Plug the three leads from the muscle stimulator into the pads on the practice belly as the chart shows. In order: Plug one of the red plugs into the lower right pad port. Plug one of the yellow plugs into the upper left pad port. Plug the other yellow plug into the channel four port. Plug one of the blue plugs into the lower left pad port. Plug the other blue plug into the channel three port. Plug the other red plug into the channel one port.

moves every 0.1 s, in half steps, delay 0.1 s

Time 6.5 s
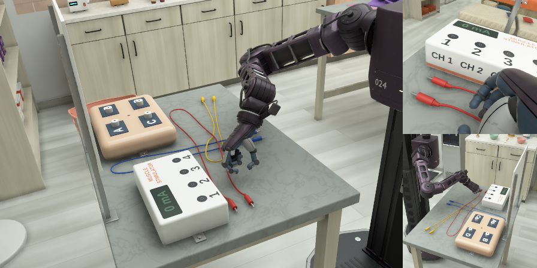C530 R516632438517588455405502468013t514521591i515557591m505536562r492534556l482533550e534601533

R527488450493496505500e488508462
R516494474495498503500e495504483
Re499500496
hold
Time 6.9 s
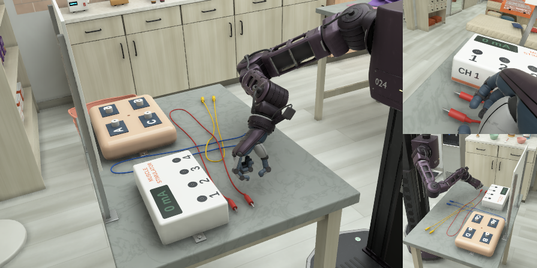C530 R519631431515587452406498466013t514521591i515557591m505536562r492534556l482533550e532602528

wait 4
R502498500
hold
R502498500
R502500500
hold
hold
R497508493
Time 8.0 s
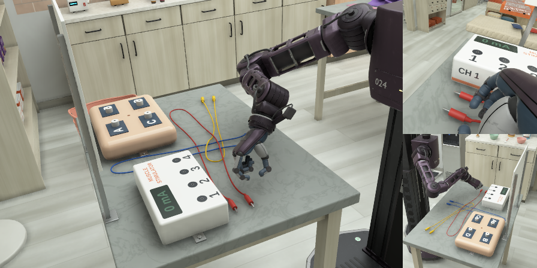C530 R519631431515586452406498466013t514521591i515557591m505536562r492534556l482533550e533602528

R492516489
R485528479500502500500
R482536475500504500500
R482540475
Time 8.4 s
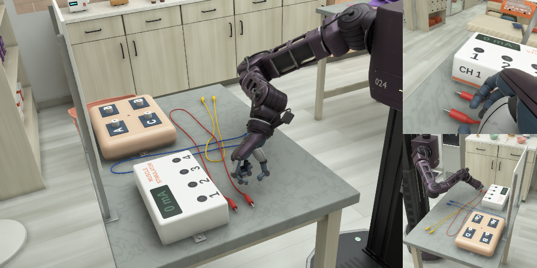C530 R517635429515586452406498467013t514521591i515557591m505536562r492534556l482533550e533604525

R484538477500504500500
R490532486
R497528491
R500522498
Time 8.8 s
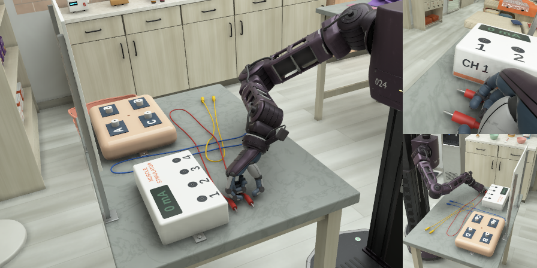C530 R514642425514586452405498469013t514521591i515557591m505536562r492534556l482533550e534608522

R500516498
hold
Rt498500501i499500500
R500514498i499500501
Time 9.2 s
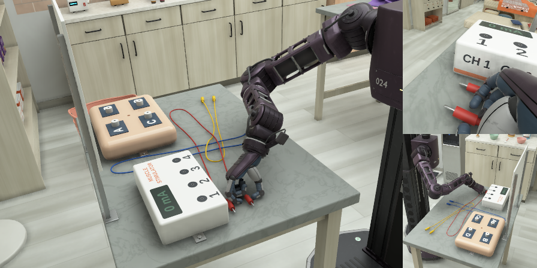C530 R514643425514586451405498469012t516522589i515557591m505536562r492534556l482533550e534608522

Rt497500502
hold
Rt497499502
Rt496499502
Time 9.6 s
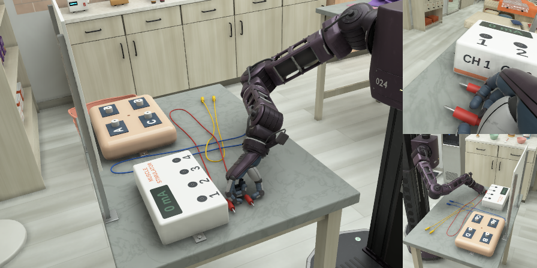C530 R514643425514586451405498469012t516522590i514557591m505536562r492534556l482533550e534608522

R502512498i499501501
R504508501
R506504501t498504501i500496501
Rt499504501
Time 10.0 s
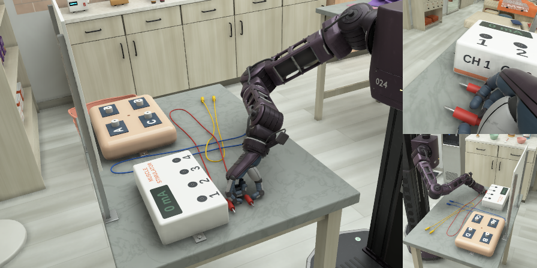C530 R514643425514586451405498469012t515523590i514557591m505536562r492534556l482533550e534608522

Rt499504500i500495500
Ri501495500
Ri501495500
Rt499502500i501495500
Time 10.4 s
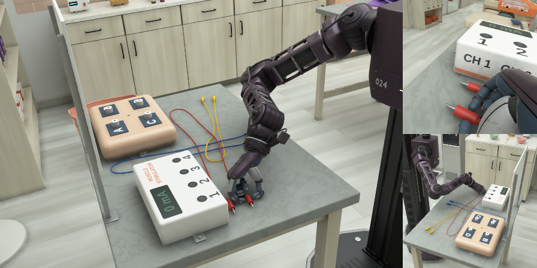C530 R515643426514586451405498469005t515526590i515551592m505536562r492534556l482533550e534608522

Rt499497500i500495500
Rt499499500i500499499
Rt500506498i501494497m500500499r500500498l500500499
Rt500512495i502490493m500500497l500500498
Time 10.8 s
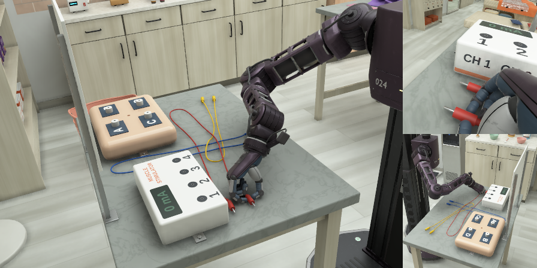C530 R514643425514586451405498469004t515525590i516548591m505536562r492534556l482533550e534609522

R502502500t501515493i503487491r500500497
R500496500i502487492m500500497l501500498
R500488500t501514494m500500497r500500498l501500498
R502476498t501511496i502489495r500500498
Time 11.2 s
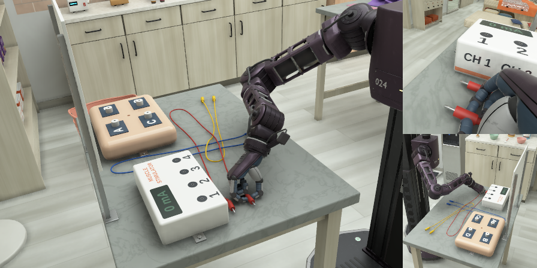C530 R514643426514586452405498469001t515528589i516546590m505536559r492533553l483533547e534608522

R508466499t500507498i501493497m500500497r500500498l500500498
R514456502t500506498i501494497r500500498l500500498
R517452505m500500498r500500498
R517458505m500500498r500500498l500501498e489478504
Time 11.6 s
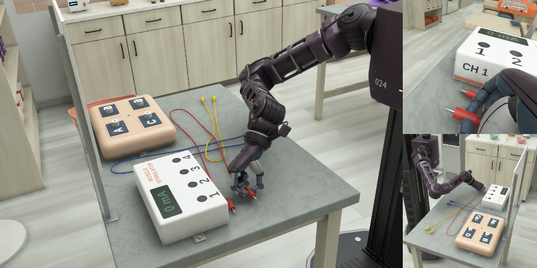C530 R516636426514586452405498469002t515528590i515547592m505536555r492533551l482533545e533606523

R514470502r500501498
R510484502
Rm500501499r500501499l500501499
hold
